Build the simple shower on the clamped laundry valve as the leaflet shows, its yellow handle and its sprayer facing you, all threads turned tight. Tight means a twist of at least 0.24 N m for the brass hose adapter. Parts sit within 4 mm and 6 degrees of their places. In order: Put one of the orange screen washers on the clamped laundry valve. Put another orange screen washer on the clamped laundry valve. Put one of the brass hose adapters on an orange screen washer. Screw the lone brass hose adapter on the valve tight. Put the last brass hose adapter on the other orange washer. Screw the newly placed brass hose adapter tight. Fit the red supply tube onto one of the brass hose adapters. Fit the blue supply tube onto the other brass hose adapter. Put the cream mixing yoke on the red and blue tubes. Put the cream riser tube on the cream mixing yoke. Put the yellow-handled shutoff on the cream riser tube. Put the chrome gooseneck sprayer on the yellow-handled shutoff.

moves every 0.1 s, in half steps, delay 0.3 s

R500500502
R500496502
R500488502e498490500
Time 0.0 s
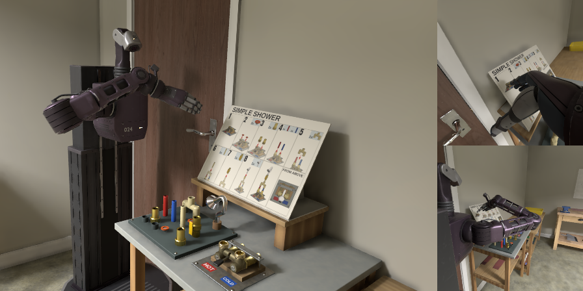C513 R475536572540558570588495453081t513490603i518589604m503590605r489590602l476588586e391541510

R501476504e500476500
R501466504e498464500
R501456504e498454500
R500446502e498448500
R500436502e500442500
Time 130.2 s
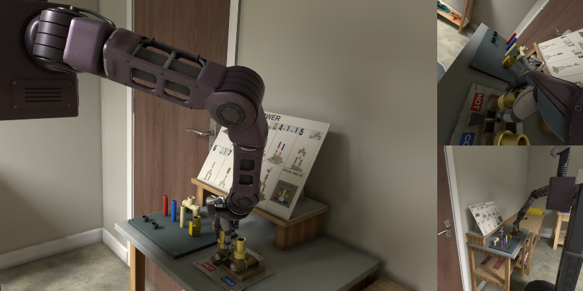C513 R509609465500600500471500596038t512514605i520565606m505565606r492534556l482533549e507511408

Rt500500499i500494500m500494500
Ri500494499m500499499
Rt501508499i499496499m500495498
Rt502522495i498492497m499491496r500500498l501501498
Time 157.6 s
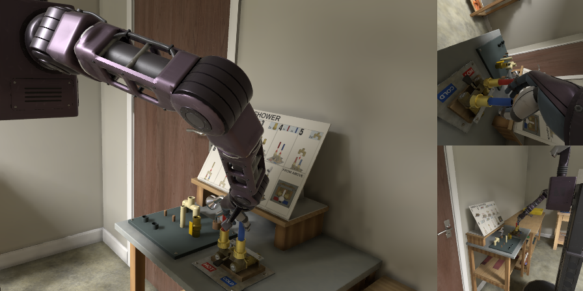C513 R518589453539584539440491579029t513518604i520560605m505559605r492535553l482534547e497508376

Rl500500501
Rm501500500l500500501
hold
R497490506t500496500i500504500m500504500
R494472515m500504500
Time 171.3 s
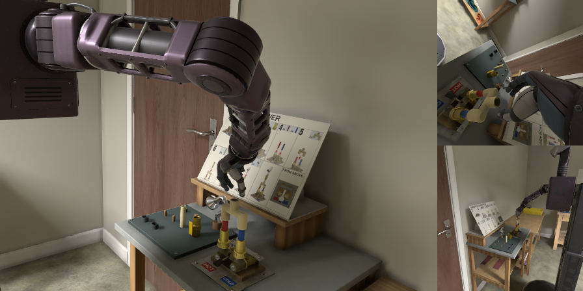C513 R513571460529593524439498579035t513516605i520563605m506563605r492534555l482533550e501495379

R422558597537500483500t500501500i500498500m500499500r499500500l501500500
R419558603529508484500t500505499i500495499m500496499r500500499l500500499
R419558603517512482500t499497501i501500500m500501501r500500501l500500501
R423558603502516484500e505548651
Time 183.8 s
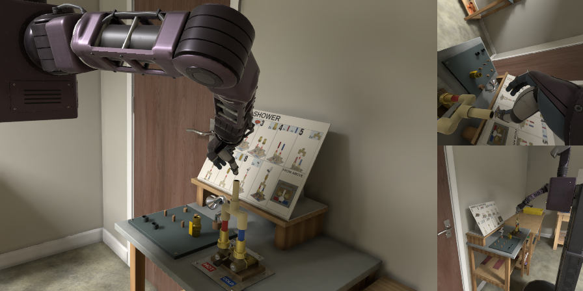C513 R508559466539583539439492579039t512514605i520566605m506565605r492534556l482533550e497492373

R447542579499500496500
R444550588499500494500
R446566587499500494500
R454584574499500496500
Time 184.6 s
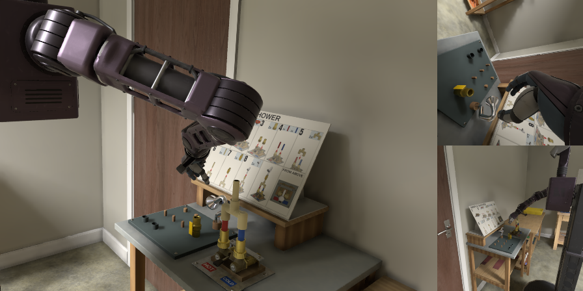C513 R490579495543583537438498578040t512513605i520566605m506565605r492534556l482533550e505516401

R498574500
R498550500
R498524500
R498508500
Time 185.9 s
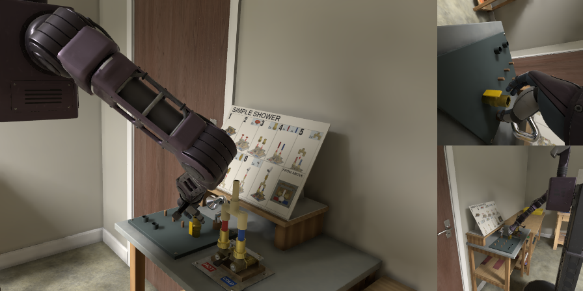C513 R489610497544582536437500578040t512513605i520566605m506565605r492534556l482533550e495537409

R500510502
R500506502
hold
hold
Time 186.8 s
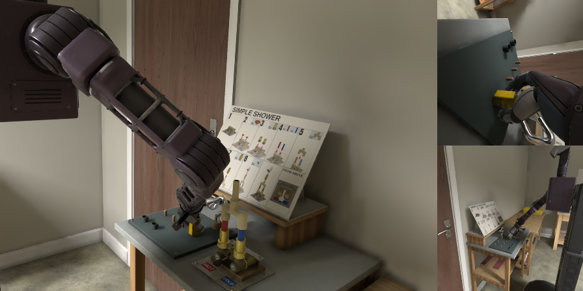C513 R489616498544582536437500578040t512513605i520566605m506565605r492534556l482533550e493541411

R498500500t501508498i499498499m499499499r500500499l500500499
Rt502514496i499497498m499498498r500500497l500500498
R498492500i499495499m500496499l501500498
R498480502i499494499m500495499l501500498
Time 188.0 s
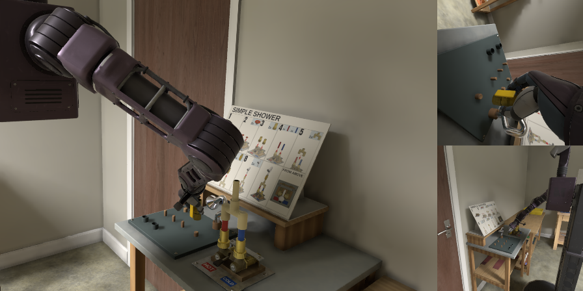C513 R490599497543582538436498577023t513522604i520558606m505558605r492533551l483533545e499530407

R550408425507494505500
R550414423
R545426434496504499500
R532448452494504497500
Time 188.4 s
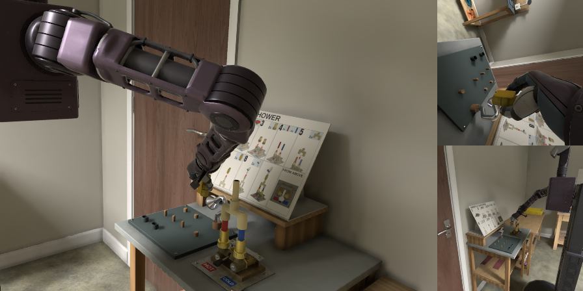C513 R496578487532580550429485569024t512522605i520558606m505558605r492534549l482533544e506507396

R519466469493504495500
R516472476493504495500
R516470478495506495500
R516470476495506495500
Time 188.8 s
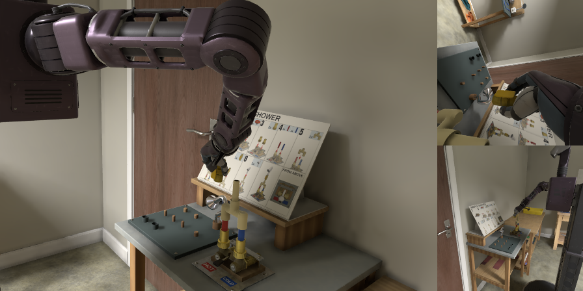C513 R504563474532580550430485570024t512521605i520558606m505558605r491534548l482534543e505487388

R516470472493506495500t499511497i500494498r500501499l500501499
R521470467491508493500
R524468461489510490500
R524476461489510490500
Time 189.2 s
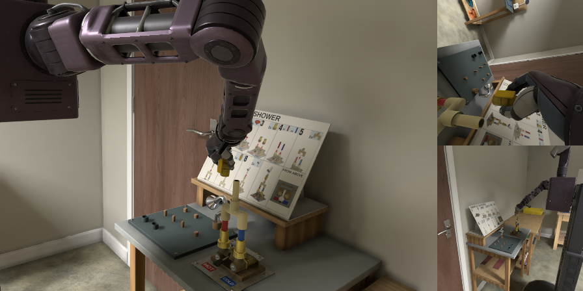C513 R507558469536581546432490572024t512521605i520558606m505558605r491534548l482534543e501484380

R518500472
R508518485496504497500t502510498i499495499m500495498r500501500e494518487
hold
hold
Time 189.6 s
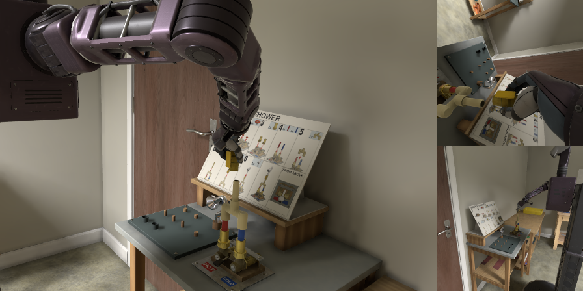C513 R512552461543582538436498577023t510522604i521557605m505558605r491535547l482535542e495485371

R498500502
hold
hold
R498502502500498500500
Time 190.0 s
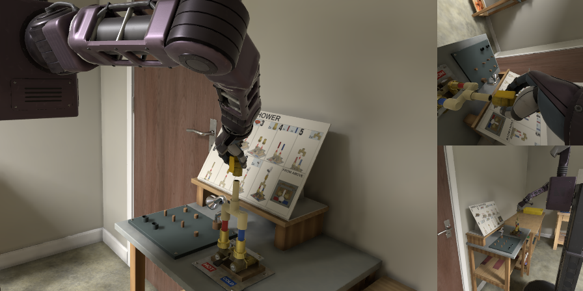C513 R514555459545582536437500578023t511521604i520557605m506558605r492536547l482535542e495487370

R498506502500496502500
R495510503
R495510503e502516500
R498508502
R498508500
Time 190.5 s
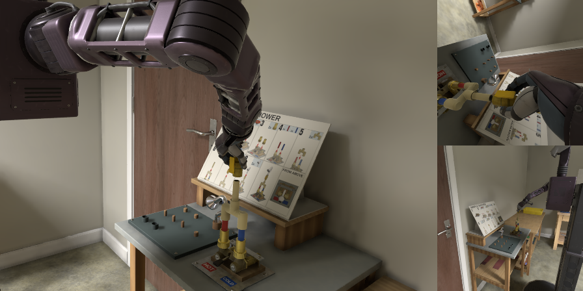C513 R514555459544582537436500577023t511521604i520557605m506558605r492536547l482535542e495488370

R498506502
R498508502
R498508502
R498508502
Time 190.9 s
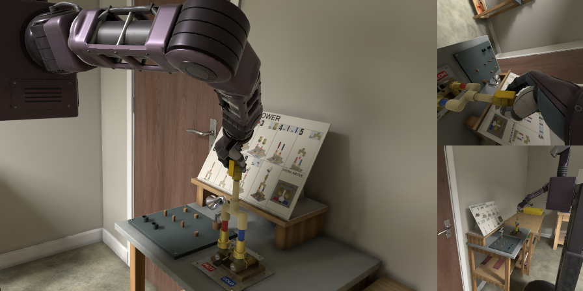C513 R514557459543582537436500577023t511521604i520557605m506558605r492536547l482535542e495490370

Re499510496
hold
hold
hold
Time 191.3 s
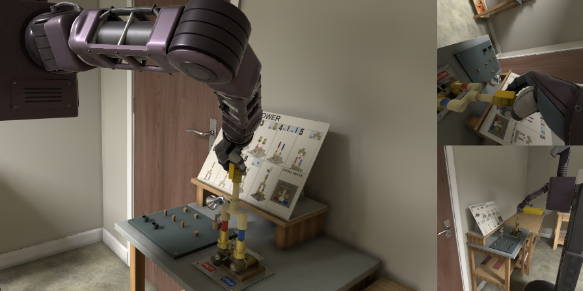C513 R514559459543582537436500577023t511521604i520557605m506558605r492536547l482535542e496490371

Rt502511497
R496502501
R496506501
R496510501
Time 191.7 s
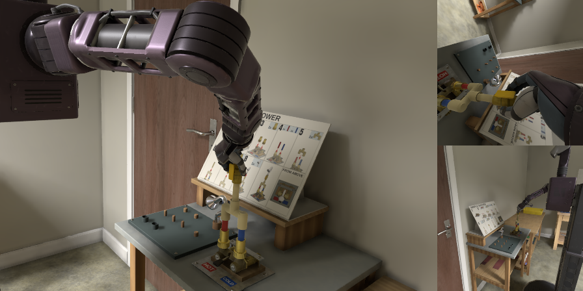C513 R514559459543582537436499577023t511521604i520557605m506558605r492536547l482535542e495491370

R498512502
R498512502
R496510501
R496508501
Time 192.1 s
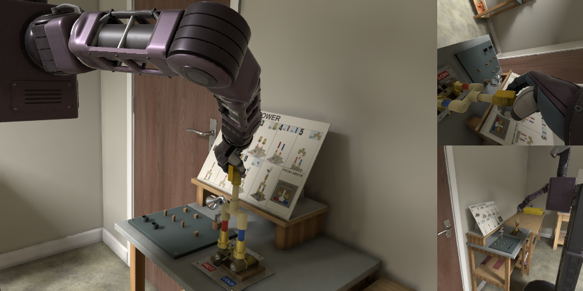C513 R514561459543582537436500577023t512522604i520558605m506558605r492536547l482535542e496491371

R498506502
R498504502
hold
hold
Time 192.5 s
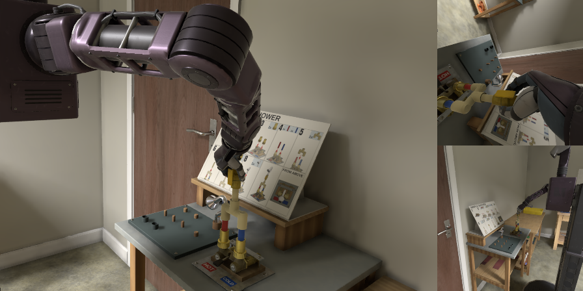C513 R514563459543582537436500577023t512522604i520558605m506558605r492536547l482535542e496492371

Rt501505499i500497499m500498499
Rt501500500i501500500m500500501
Rt500498500i500502500m500502500
Rt500496500i500504500m500504500
Rt500492500i499509500m500509500r500500501l500500501
Rt500492500i499507500m500507500r500497503l500499502
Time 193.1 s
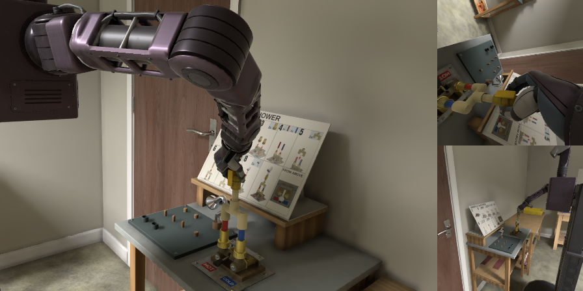C513 R514563459543582537436499577025t512520604i521558605m506558605r492536547l482535542e496492372

Rt500495500r500498505l500498505
Rr500499503l500499503
Rr500500502
Rt501500500r500500502l501500501
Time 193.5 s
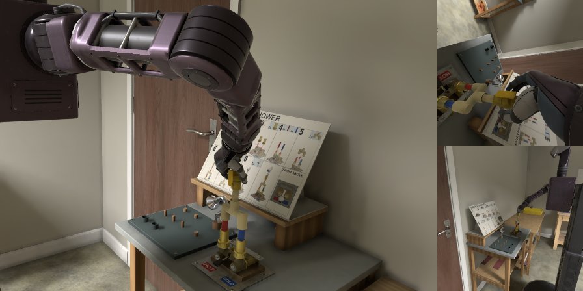C513 R514563459543582537436499577040t512513604i520566605m506566605r492534549l482534544e496492372

hold
R498498502r500500502l500500501
R496492499r500500502l500500501
R494480499l500500501
R492470499r500500502l501499502
R492460497l500500501
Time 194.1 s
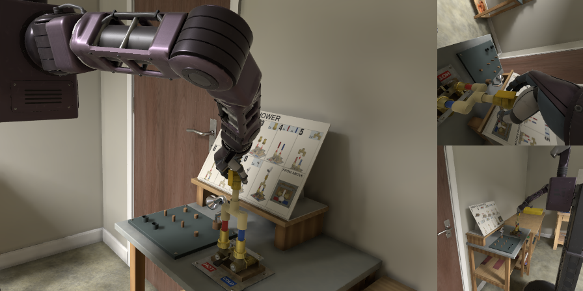C513 R514563459543582537436499577042t513512604i520566605m506567605r492534553l482533548e496492372

R492452497l500500501
R490448496l500500501
R492458497
R494476499
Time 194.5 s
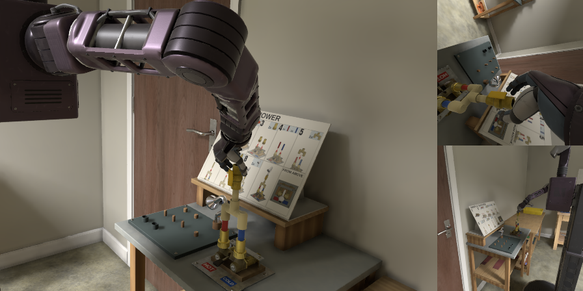C513 R513557458544582537436500577042t513512604i520566605m506567605r492534556l482533549e494491369

hold
hold
hold
hold
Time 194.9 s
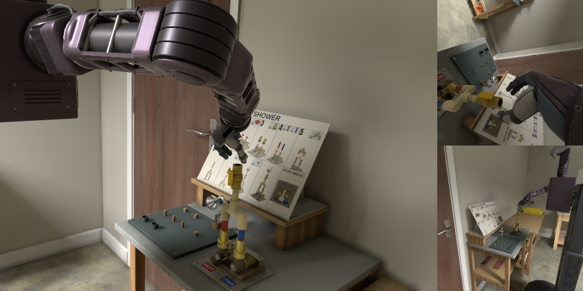C513 R512550457544582537436500577042t513512604i520566605m506567605r492534556l482532550e491491365

R496484512502498500500t500505500i500495500m500495500
R494472527504498503500t500504500i500498500m500498500r500500499
R489490559507500505500t500504500i500496500m500496500r500500499e531498537
R482522588513502510500t500504500e548504568
R480550606516500513500t500499500i501500500m499500500r500500501
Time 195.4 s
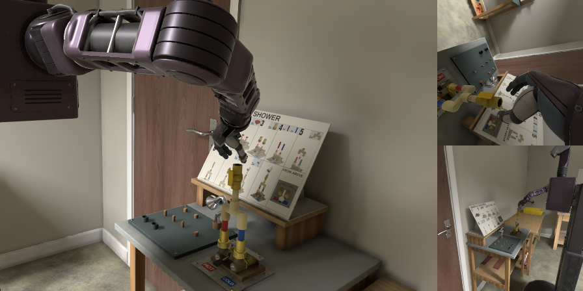C513 R512550458543582537436499576040t513513604i520566605m506566605r492534556l482532550e492491365

R479558610518500513500t500504500i500498500m500498500r500501500
R480562606516500513500t500499500i500499500m500499500r500500501
R476558600515502510500m500499500
R476546579511508506500t500499500e528500606
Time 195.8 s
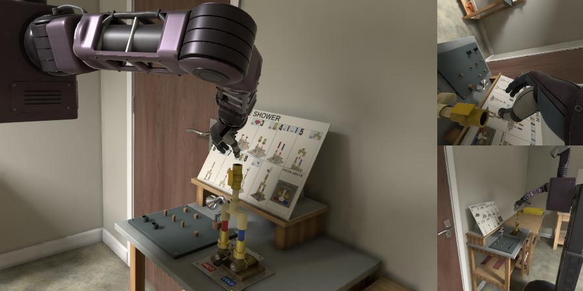C513 R510552472539581543436490576032t513517604i520562605m505562605r492534555l482532550e500491377

R481530558506516503500
R489520543502530500500e513434615
R492520539500548498500e505454612
R492524539498562498500e498490605
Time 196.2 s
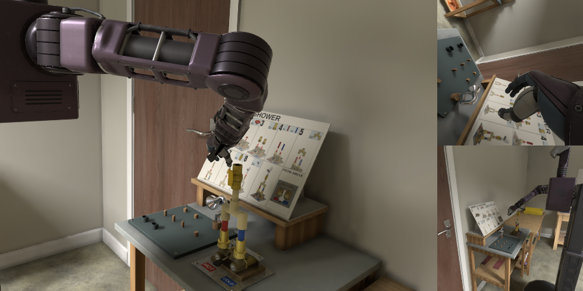C513 R506563492533580551438478576032t513517604i520561605m505561605r492534556l482532550e508497397

R492524539496570497500e494526590
R488528541496570497500e490562575
R488528539498570500500e486582565
R488530539500570500500e476602561
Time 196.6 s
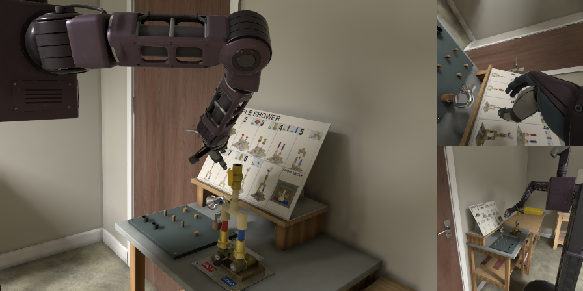C513 R505567500546579540462477589032t513517604i520561605m505561605r492534556l482532550e510488419

R488534537500570500500e467596570
R485538534498568502500e452540612
R485536530500562502500e428460663
R494530527500558498500e409434668
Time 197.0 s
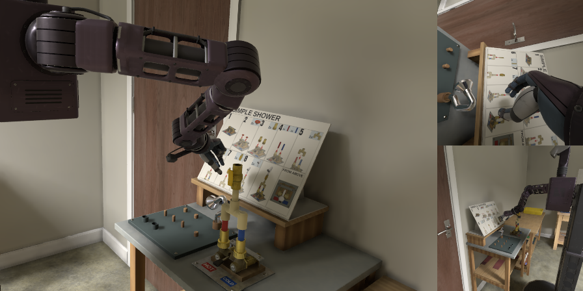C513 R504573507559579514507478597032t513517604i520561605m505561605r492534556l482532550e507502433

R501532522503552496500e414466624
R499542518502544498500e429516578
R498548510502526500500e458542536
R497542504e483548507
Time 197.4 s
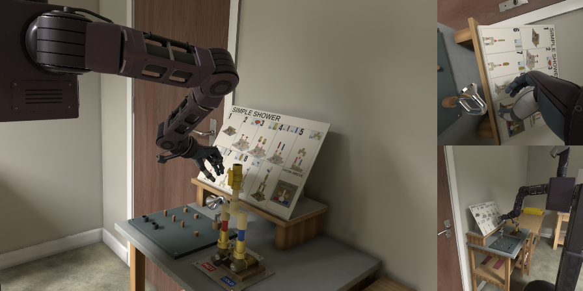C513 R503580512559580487547480586032t513517604i520561605m505561605r492534556l482532550e495501460

R498528500500502500500
hold
hold
hold
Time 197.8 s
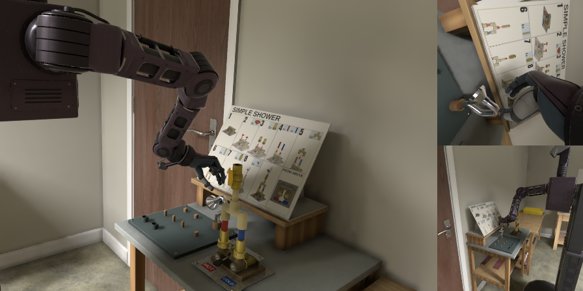C513 R503589514556579475563479575032t513517604i520561605m505561605r492534556l482532550e486506470

hold
R500510498
R505522497e502524490
R507528495e504532484
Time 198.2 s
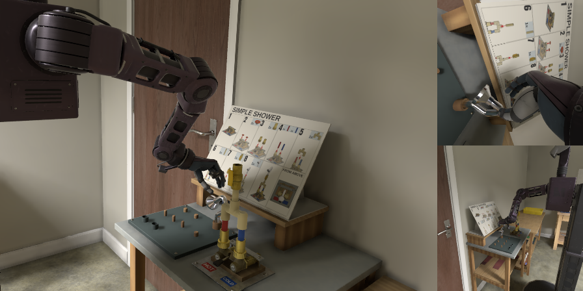C513 R503590514556579475563479575032t513517604i520561605m505561605r492534556l482532550e486508469

R505524495e504530484
R505520495e504526486
R503516496e502524488
R500512498e502518490
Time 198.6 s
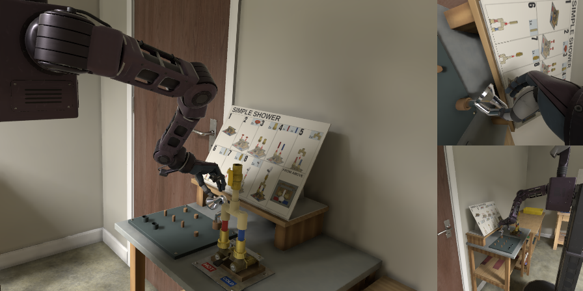C513 R504594513556579475563479575032t513517604i520561605m505561605r492534556l482532550e486512468

R500506498e504514490
hold
hold
hold
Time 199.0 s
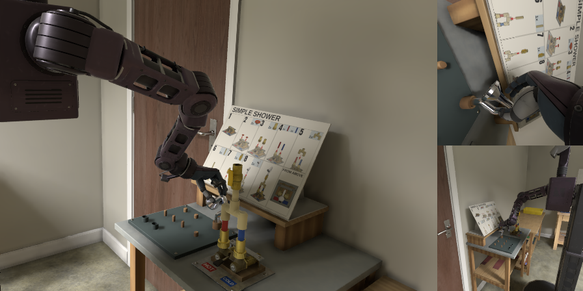C513 R505597513556579475563479575032t513517604i520561605m505561605r492534556l482532550e487516466

Rt500505500i500495500m500495500
hold
Ri500495500m500495500
Rt500504500i500495500m500495500
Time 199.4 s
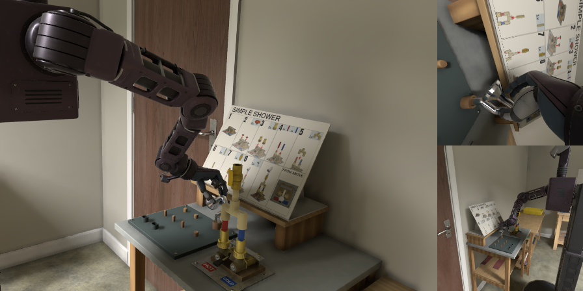C513 R505598512556579475563479575031t513517604i520561605m505561605r492534556l482532550e487517465

Rt500504500i500495500m500495500
Rt500504500i500495500m500495500
Rt500504500i500495500m500495500
Rt500504500i500495500m500495500
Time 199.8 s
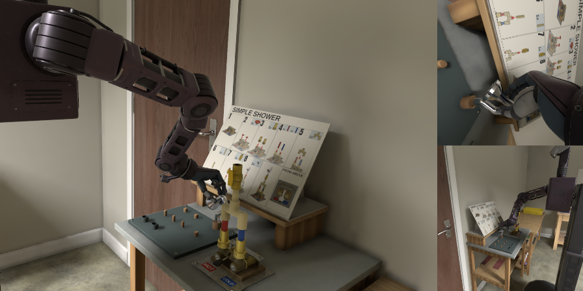C513 R505598512556579475563479575019t513523604i520554605m505555605r492534556l482532550e487517465

Rt500502499i500499499m500499499r500500499
Rt500507498i499497499m500498499r500500498l500501499
Rt501512496i499496498m500497498r500500497l501500498
Rt501512496i499495498m500495498
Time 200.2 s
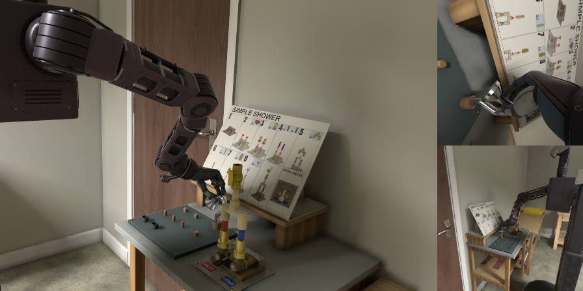C513 R505598512556579475563479575013t513525605i520550606m505550606r492534556l482532550e487517465

R498498500t501512497i499494498m500494498r500500497l501500498
R498486500l501500498
R498470500m499494497r500500498e507468505
R498448502r500500498l500500498e505440517
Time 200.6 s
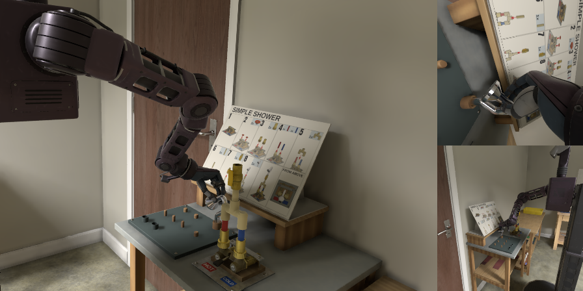C513 R505598512556579475563479575011t513527604i520550605m505550605r492534553l483533548e487517465

R498430502500498498500e502418525
R498418500502496500500t501512496r500500498l500500498e510408514
R497414495502492500500e516408498
R500416490506476501500e535418471
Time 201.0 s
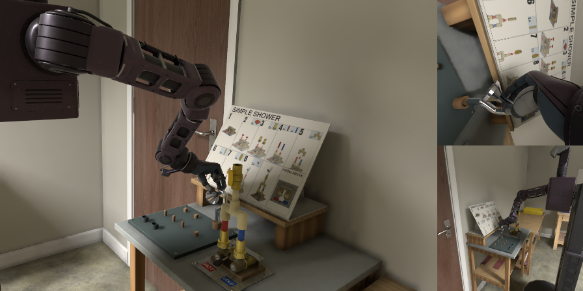C513 R505591513556579476563478575011t513526604i520550605m505550605r492533551l483533546e488512466

R503424482510462502500m500495498r500501499l500501499e552436439
R504430474514452504500e567450407
R505432466513450506500e571464381
R506436458511450506500r499501499l500501499e568472361
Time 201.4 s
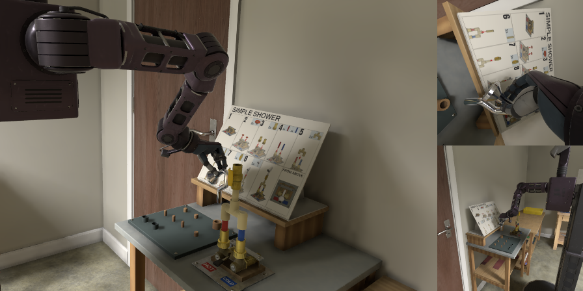C513 R505575512558580484554476581011t513526604i520550605m505550605r492533549l482533544e492494466

R508440451511450506500e556482347
R511442443509450505500e542488332
R511444439507448505500e526490322
R512444435506448503500r500501499e505498321
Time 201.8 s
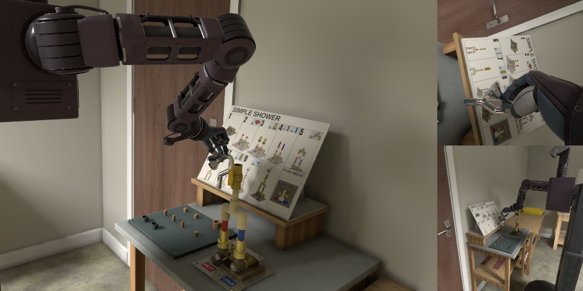C513 R506562506556582510526471592011t513526604i520550605m505550605r492535548l482534543e504486444

R513444431504448501500e488490332
R515442429500448500500e473480350
R515440429498448498500e463474371
R511448439498458498500
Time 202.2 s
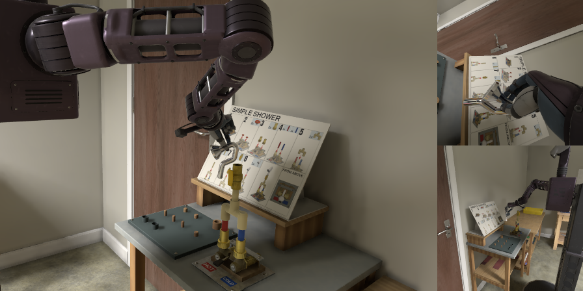C513 R508551494546583532495466594011t513526604i520550605m505550605r491535547l482535543e509483411

R510458451499466496500
R510464459497472495500
R511462455497470493500e472508445
R513450441496464489500e465536428
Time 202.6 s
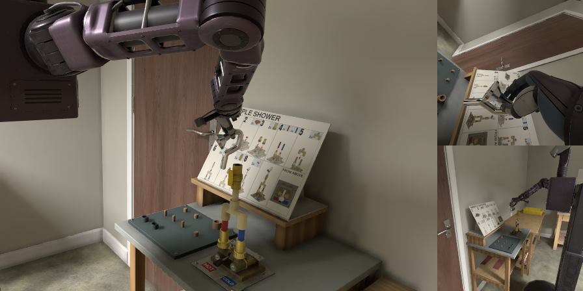C513 R510540482535582545465467588011t513526604i520550605m505550605r491536547l482535543e503479386

R516444426495460483500e460558421
R517444418497458481500e460554431
R514458425498464484500e469540453
R510488451500476490500e480526473
